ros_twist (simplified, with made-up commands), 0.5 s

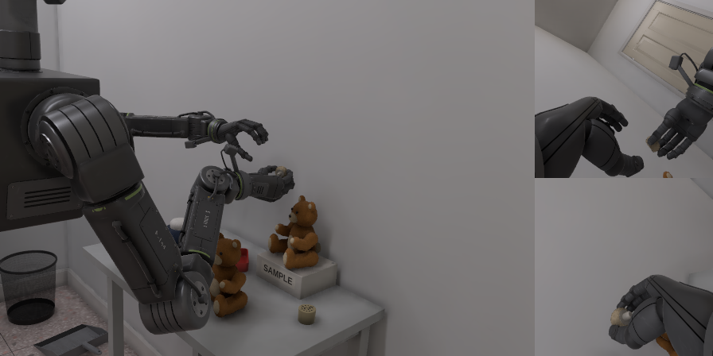R 593 -70 289, 88 46 13, 47 -84 -26, 21, tips 13 22 104, 18 56 105, 3 56 105, -10 50 102, -23 51 92. L 580 19 328, 21 -80 -57, 1 58 -81, 46, tips 13 -11 105, 17 -69 106, 4 -69 105, -10 -69 102, -23 -71 92. Base. Camera -191 -870 562, 66 71 -25, 74 -67 6

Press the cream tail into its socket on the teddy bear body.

right_twist: {linear: {x: -0.009, y: 0.044, z: 0.001}, angular: {x: 0.18, y: -0.06, z: -0.12}}
right_gripper: {position: 0.006}
right_thumb: {thumb_x: 0.000, thumb_y: 0.000, thumb_z: 0.000}
right_index: {index_x: 0.000, index_y: 0.000, index_z: 0.000}
right_middle: {middle_x: 0.000, middle_y: 0.000, middle_z: 0.000}
right_ring: {ring_x: 0.000, ring_y: 0.000, ring_z: 0.000}
right_little: {little_x: 0.000, little_y: 0.000, little_z: 0.000}
left_twist: {linear: {x: 0.000, y: 0.001, z: 0.000}, angular: {x: 0.00, y: 0.00, z: 0.00}}
left_gripper: {position: 0.046}
left_thumb: {thumb_x: 0.000, thumb_y: 0.000, thumb_z: 0.000}
left_index: {index_x: 0.000, index_y: 0.000, index_z: 0.000}
left_middle: {middle_x: 0.000, middle_y: 0.000, middle_z: 0.000}
left_ring: {ring_x: 0.000, ring_y: 0.000, ring_z: 0.000}
left_little: {little_x: 0.000, little_y: 0.000, little_z: 0.000}
cmd_vel: {linear: {x: 0.000, y: 0.000}, angular: {z: 0.000}}
